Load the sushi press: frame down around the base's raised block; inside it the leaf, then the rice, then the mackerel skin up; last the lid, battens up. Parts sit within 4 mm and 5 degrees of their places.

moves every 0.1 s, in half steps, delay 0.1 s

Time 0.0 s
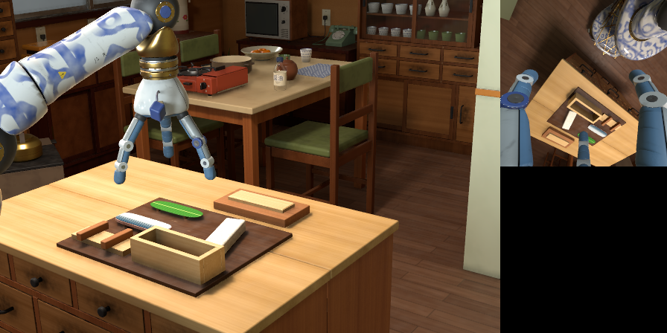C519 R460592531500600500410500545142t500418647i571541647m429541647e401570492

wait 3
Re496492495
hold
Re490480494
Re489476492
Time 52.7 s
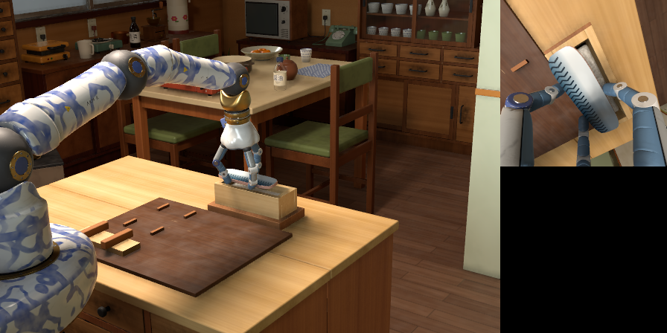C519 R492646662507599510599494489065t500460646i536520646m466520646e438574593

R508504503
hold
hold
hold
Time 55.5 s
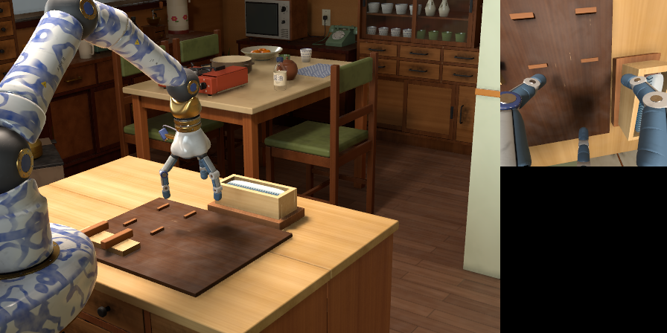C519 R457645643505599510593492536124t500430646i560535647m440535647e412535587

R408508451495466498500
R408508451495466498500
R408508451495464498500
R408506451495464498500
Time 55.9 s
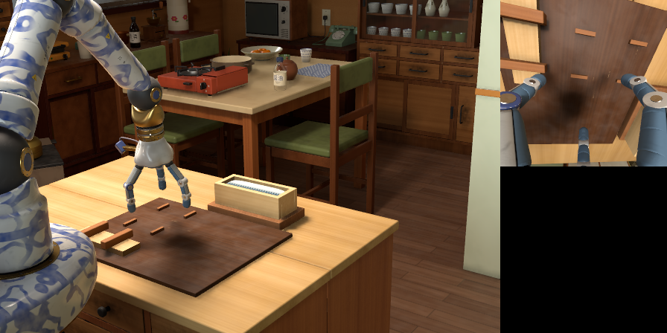C519 R437647632505600508580491559124t500430646i560535647m440535647e403526580

R408508451496466497500
R411510452496466497500
R411512453497468499500
R420512458497480499500
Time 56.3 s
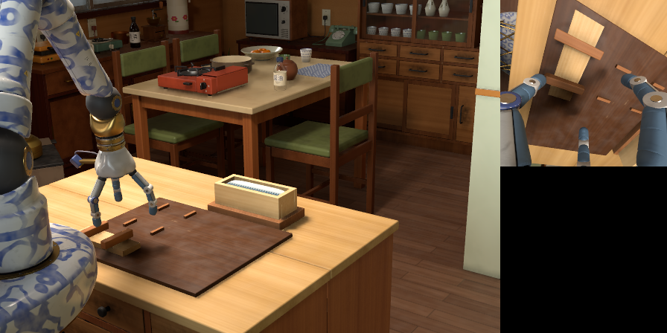C519 R417649622506600508563490577124t500430646i560535647m440535647e395520575

R435514465498492501500
R455516475
R475516485
R488510493
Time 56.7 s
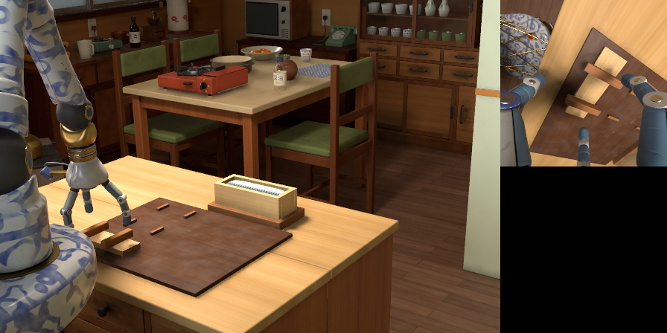C519 R407653616505600507560491580124t500430646i560535647m440535647e391519574

hold
R500500500
hold
hold
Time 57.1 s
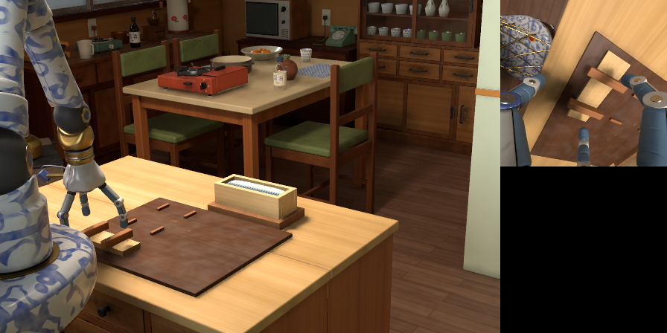C519 R406653616505600507560491580124t500430646i560535647m440535647e390520574

hold
R500512500
R498524501
R499530503
R500530500
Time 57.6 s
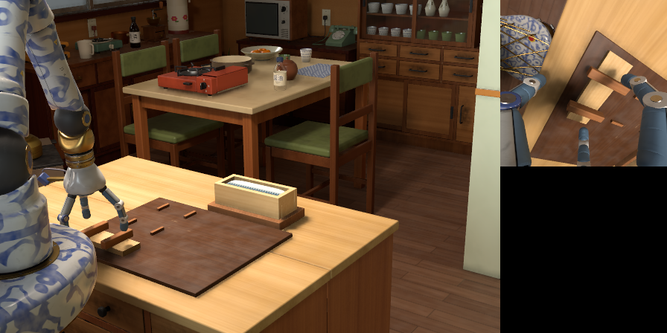C519 R406656616505600507560491580124t500430646i560535647m440535647e391522577

R500526500
R500518500
R499510498
hold
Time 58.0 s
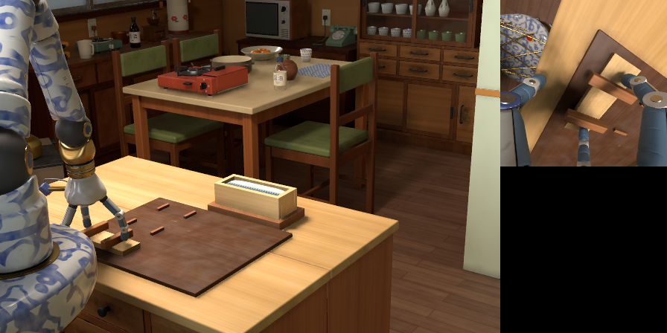C519 R406661616505600507560491580124t500430646i560535647m440535647e392525580

hold
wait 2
Ri491495500m508495500
hold
Rm507496500
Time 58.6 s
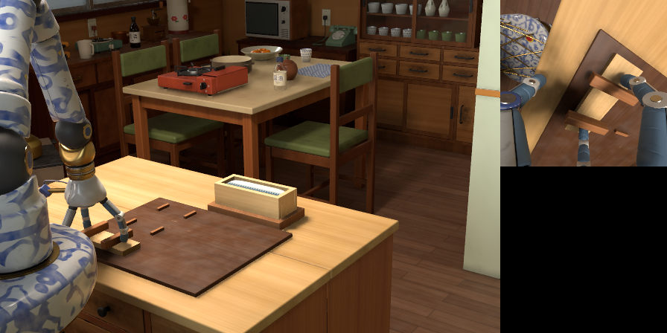C519 R406662616505600507560491580115t500430646i555532647m445532647e392525580

Rm506497500
Ri495498500m508497500
Ri493497500m511496499
Ri490497500m512496499
Ri487497499m513497499
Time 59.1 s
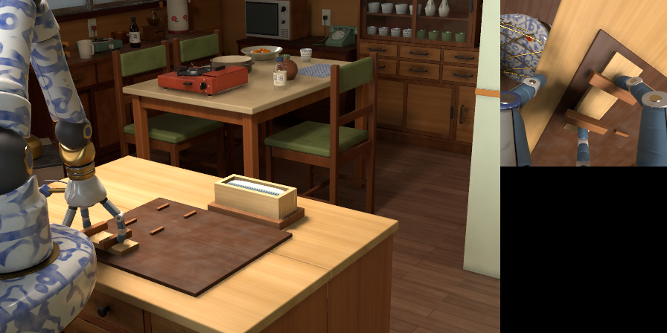C519 R406662616505600507560491580112t500430646i555530646m447529646e392525580

Ri484498500m513499500
Ri481499500m514501501
hold
hold
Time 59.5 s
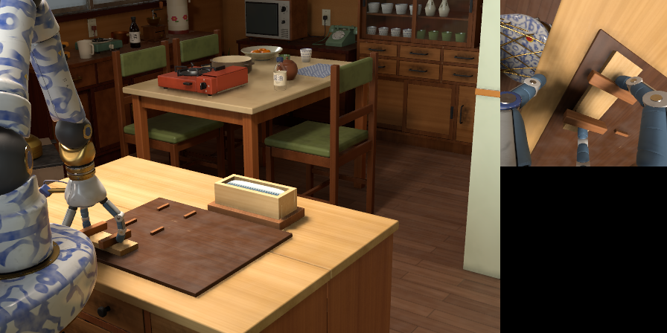C519 R406662616505600507560491580112t500430646i553530646m447530646e392525580

R503486501
R505470502
R514450507
R527436516499498498500
